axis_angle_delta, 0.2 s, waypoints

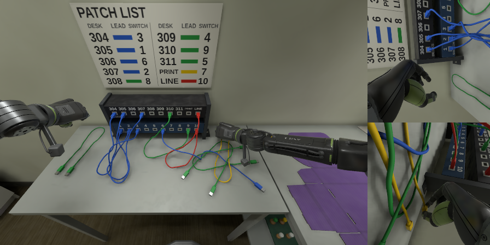R 613 -200 837, 80 -17 -57, 21 98 0, 2, tips 15 34 124, 16 57 125, 7 44 66, -10 41 58, -21 41 52. L 497 406 1011, 44 55 -71, -78 63 0, 16, tips 15 -25 124, 15 -68 125, 6 -44 74, -10 -40 66, -22 -39 59. Base. Head 0 42. Camera 107 1 1353, 75 0 -67, 0 -100 0

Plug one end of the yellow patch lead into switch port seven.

right position: -3.6 0.9 3.3; rotation: -0.06 0.09 0.99 0.5; gripper: 0.0; thumb: 0.2 1.8 -0.6; index: 0.3 -1.7 -0.7; middle: 0.0 0.0 -0.2; ring: 0.0 0.0 -0.1; little: 0.0 0.1 -0.1
left position: -0.1 0.0 0.1; gripper: 1.6; thumb: 0.0 0.0 0.0; index: -0.1 0.0 0.0; middle: 0.0 0.0 0.0; ring: 0.0 0.0 0.0; little: 0.0 0.0 0.0
base: 0.0 0.0 0.0
